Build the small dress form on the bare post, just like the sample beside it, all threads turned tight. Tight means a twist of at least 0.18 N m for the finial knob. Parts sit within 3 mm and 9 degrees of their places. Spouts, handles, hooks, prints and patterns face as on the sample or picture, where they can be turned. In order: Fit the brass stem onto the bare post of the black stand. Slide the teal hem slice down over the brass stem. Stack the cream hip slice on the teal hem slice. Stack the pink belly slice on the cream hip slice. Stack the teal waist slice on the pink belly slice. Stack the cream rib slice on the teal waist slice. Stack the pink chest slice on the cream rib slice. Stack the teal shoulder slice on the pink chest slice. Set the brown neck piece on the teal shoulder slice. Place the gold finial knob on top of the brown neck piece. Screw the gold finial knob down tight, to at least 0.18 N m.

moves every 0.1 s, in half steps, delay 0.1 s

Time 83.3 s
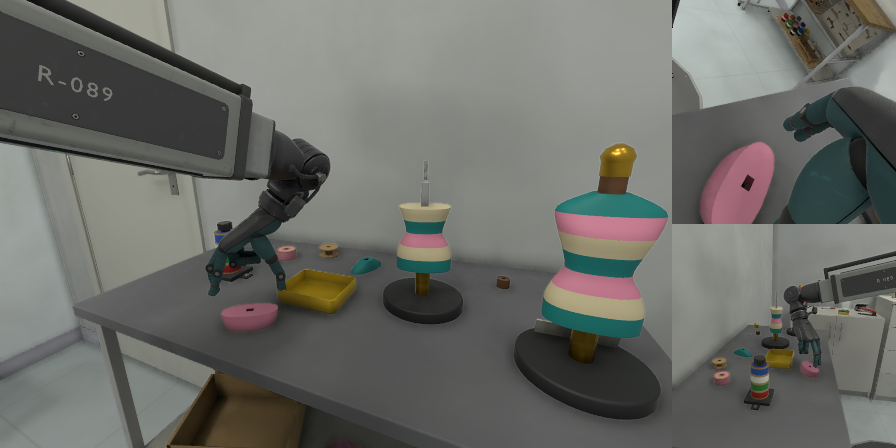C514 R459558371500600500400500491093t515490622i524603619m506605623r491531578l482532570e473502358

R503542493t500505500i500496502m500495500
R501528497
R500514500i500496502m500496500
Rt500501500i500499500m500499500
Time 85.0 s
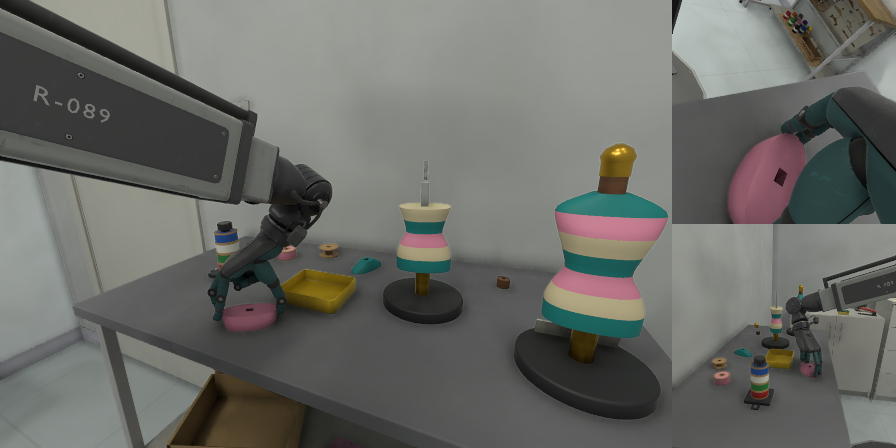C514 R460566370499600500400499491089t515495622i524599621m506599623r492528567l483530558e473507358

R503490501
R503470501
R511456503500506500500
R525454506500518500500
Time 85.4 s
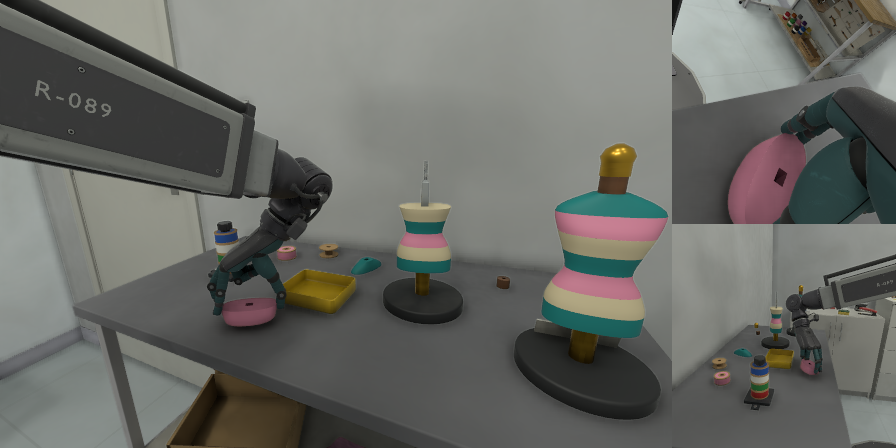C514 R460561370500600500400500492089t515495622i524598621m506599623r492528565l483531557e474503357

R539460506500530500500
R546464506500536500500
R549468507500538500500
R550470509500538500500
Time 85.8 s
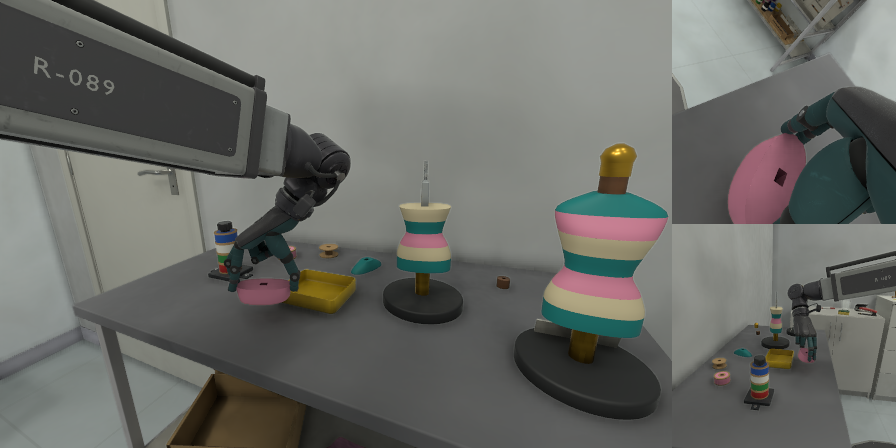C514 R469553371500600500401500516088t515495622i524598621m506599623r492528565l483531557e481497353

R551468510500538500500
R550466511500536500500
R550466511500536500500
R550464511499538498500
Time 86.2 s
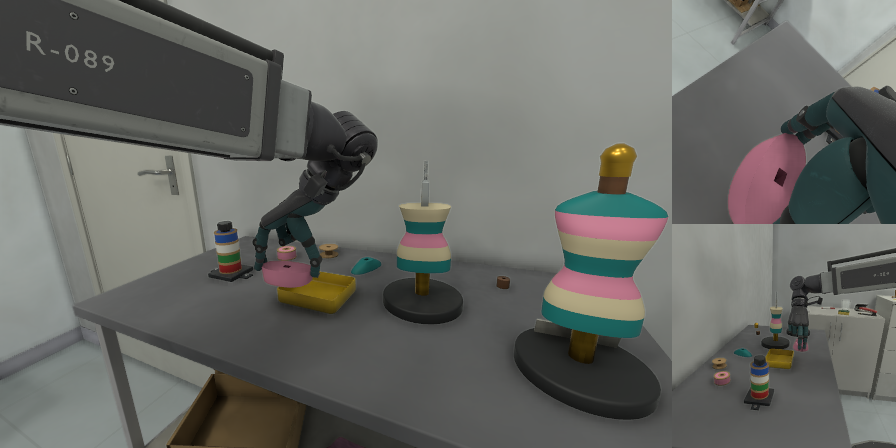C514 R479546373499600500409499542088t515495622i524598621m506599623r492528565l483531557e489491349

R550462511500538500500
R548460512502538499500
R547460511502538499500
R547460511499538498500
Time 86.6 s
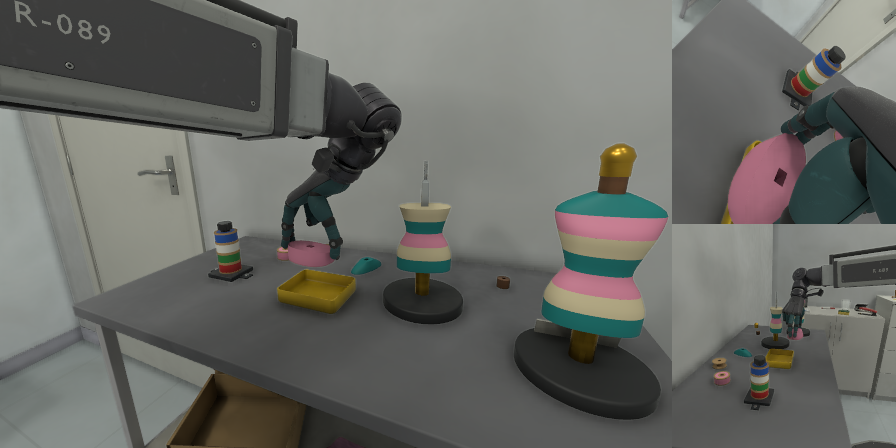C514 R489538375500600500424499565088t515495622i524598621m506599623r492528565l483531557e494484345

R547460511500536500500
R546458513500536500500
R544456513500538500500
R542456511499538498500
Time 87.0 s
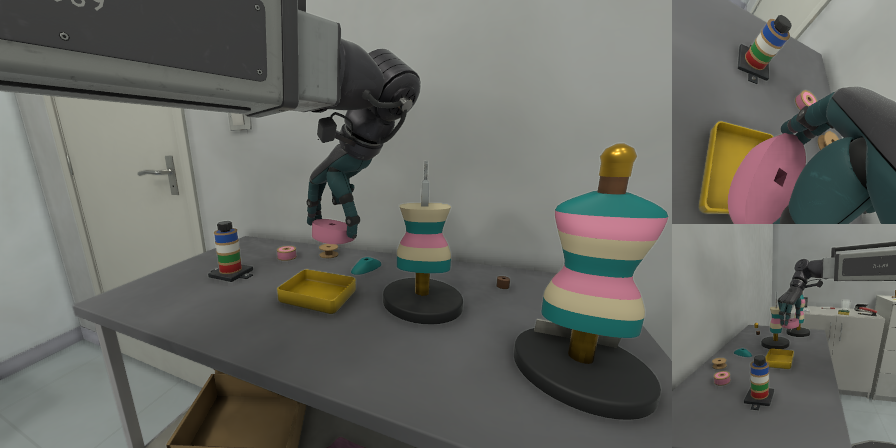C514 R499529378499600500445500583088t515495622i524598621m506599623r492528565l483531557e498477342

R542456511501538497500
R541458512502538499500
R538458512502538499500
R537458510500536500500t499517501i499494501m501492501r500501498
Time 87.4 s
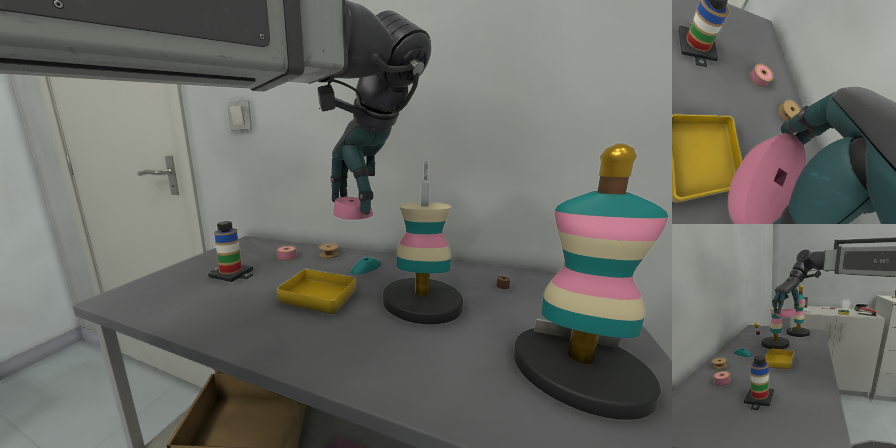C514 R507520380500600500470500595088t515495622i524598621m506599623r492528565l483531557e499470340

R534458509500536500500
R534460509500538500500
R531462509500538500500
R529464508499536498500
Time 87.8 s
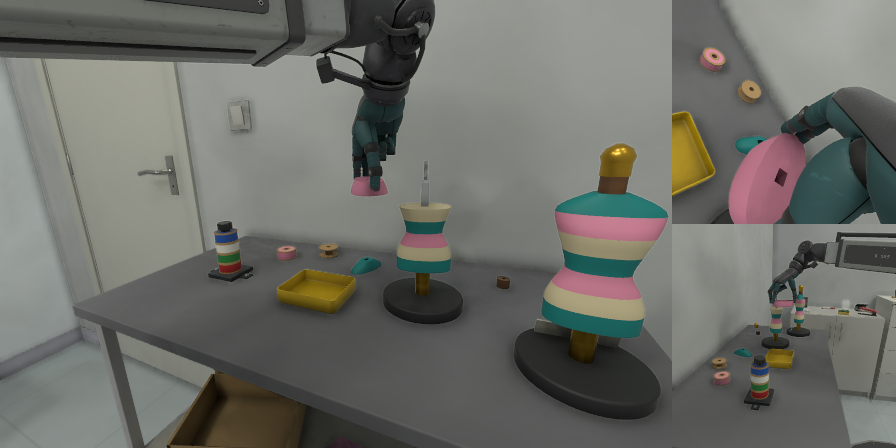C514 R514511381499600500497500600088t514495622i524599621m506599623r492529564l483531557e499463340

R523470507501532497500t501517501
R517476504502524499500
R511486503500516500500
hold
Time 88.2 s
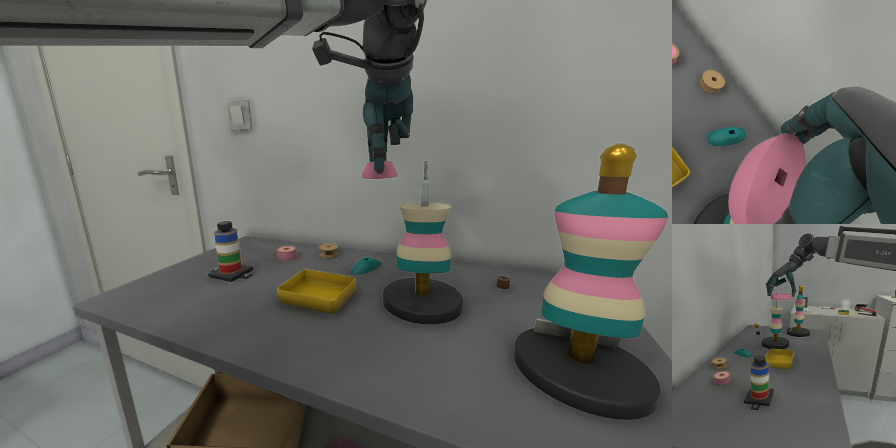C514 R518506382500600500515500599088t514495622i524599621m506599623r492529564l483531557e497459340

hold
Rt502517501
hold
R503496501500504500500
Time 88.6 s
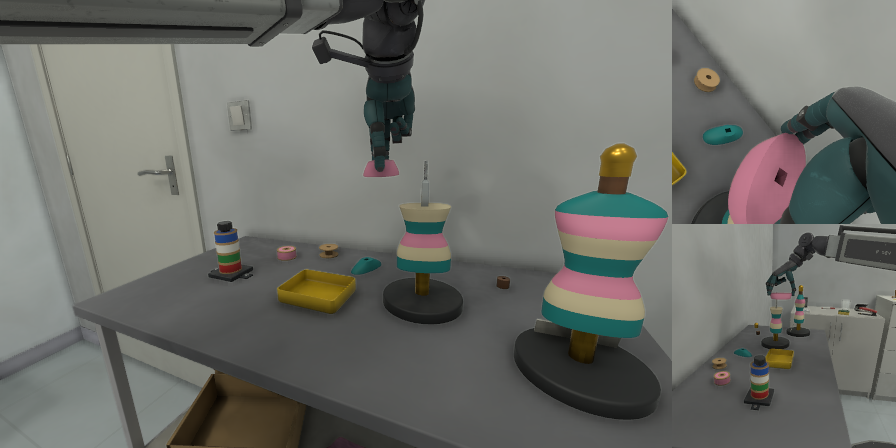C514 R518506382500600500516500599088t515495622i524599621m506599623r492529564l483531557e497459340

R507490503500510500500
R512484504500520500500
R518478503500528500500
R518474503500534500500
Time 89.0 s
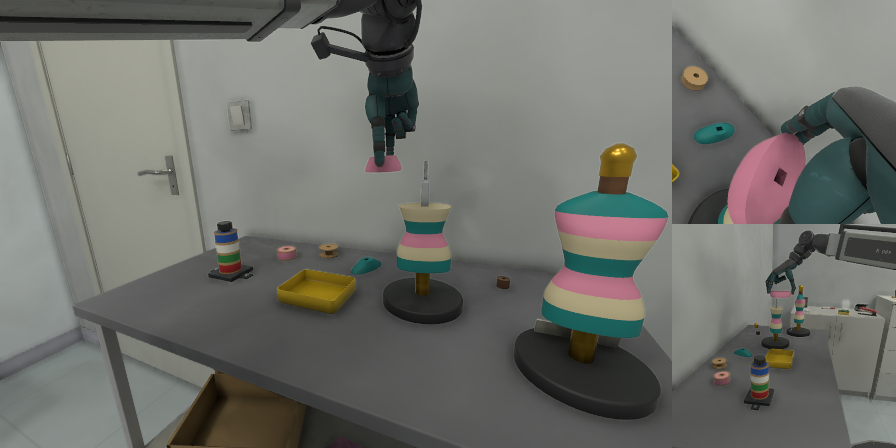C514 R520503382500600500529500596088t515495622i524599621m506599623r492529564l483531557e496456340

R518474503500538500500
R517476501500538500500
R516478499499538498500
R514482500499538498500
